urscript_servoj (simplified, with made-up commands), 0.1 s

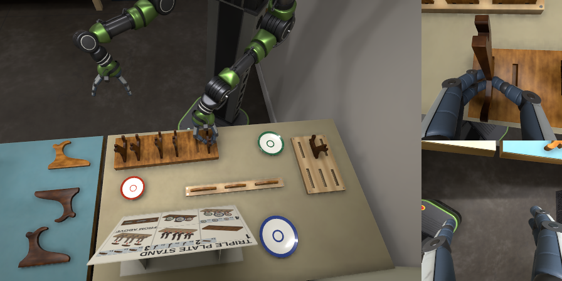R joints 16 2 89 25 -108 30, 487 -282 939, 33 -1 -94, 64 -73 23, 126, tips 0 -75 146, 12 74 147, -12 74 147. L joints -12 -16 96 7 -39 123, 454 197 901, 32 38 -87, 61 -78 -12, 2, tips 0 6 141, 12 -14 146, -12 -12 146. Torso joints 829. Base. Camera 836 406 1759, -41 -21 -89, -52 86 4
right: servoj([0.2873, 0.0323, 1.5598, 0.4316, -1.8782, 0.5195])
right: rq_move(0)
right: set_thumb([0.000, -0.075, 0.146])
right: set_index([0.012, 0.074, 0.147])
right: set_middle([-0.012, 0.074, 0.147])
left: servoj([-0.2042, -0.2778, 1.6764, 0.1303, -0.6729, 2.1525])
left: rq_move(250)
left: set_thumb([0.000, 0.006, 0.141])
left: set_index([0.012, -0.014, 0.146])
left: set_middle([-0.012, -0.012, 0.146])
set_torso([0.829])
set_base([0.000, 0.000, 0.0000])

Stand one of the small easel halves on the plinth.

right: servoj([0.2853, 0.0368, 1.5555, 0.4317, -1.8791, 0.5222])
left: servoj([-0.1919, -0.2726, 1.6403, 0.1625, -0.6657, 2.1254])
left: rq_move(255)
left: set_thumb([0.000, -0.017, 0.126])
left: set_index([0.012, 0.013, 0.133])
left: set_middle([-0.012, 0.013, 0.134])
set_torso([0.828])
set_base([0.000, 0.000, -0.0002])
